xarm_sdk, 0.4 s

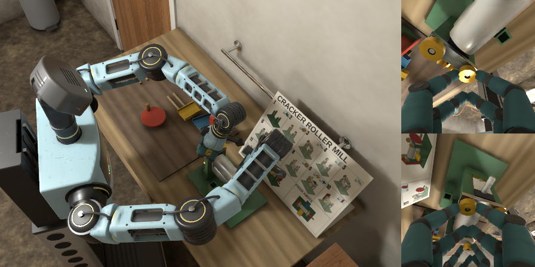R 539 -124 1016, -23 24 -94, -73 -69 0, 20, tips 18 -19 130, 19 17 131, -19 6 127, -19 -6 127. L 433 -20 1016, -32 14 -94, -42 -91 1, 20, tips 18 17 130, 19 -19 131, -19 -7 127, -19 5 127. Base. Camera 243 -688 2119, 15 55 -82, 96 -26 -1
right.set_servo_cartesian([539.3, -124.3, 1016.4, 179.7, 19.7, -46.6])
right.set_gripper_position(151)
right.move_thumb(18.2, -18.5, 130.0)
right.move_index(18.6, 17.5, 131.1)
right.move_middle(-18.6, 6.2, 127.5)
right.move_ring(-18.6, -6.3, 126.9)
left.set_servo_cartesian([432.8, -19.6, 1015.6, 179.4, 20.2, -25.1])
left.set_gripper_position(153)
left.move_thumb(18.3, 17.0, 130.0)
left.move_index(18.6, -19.3, 130.7)
left.move_middle(-18.6, -7.2, 127.2)
left.move_ring(-18.6, 5.4, 126.8)
base.move(0.0, 0.0, 0.0)

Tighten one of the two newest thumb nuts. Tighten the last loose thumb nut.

right.set_servo_cartesian([555.3, -121.0, 1016.6, 180.3, 19.8, -103.8])
right.set_gripper_position(39)
right.move_thumb(18.5, -9.6, 126.8)
right.move_index(18.6, 1.4, 124.0)
right.move_middle(-18.6, 1.6, 125.6)
right.move_ring(-18.6, -1.2, 124.3)
left.set_servo_cartesian([444.6, -11.2, 1015.5, 179.8, 19.7, -82.8])
left.set_gripper_position(42)
left.move_thumb(18.2, 8.5, 127.1)
left.move_index(18.6, -3.6, 124.7)
left.move_middle(-18.6, -2.8, 125.0)
left.move_ring(-18.6, 0.3, 124.1)
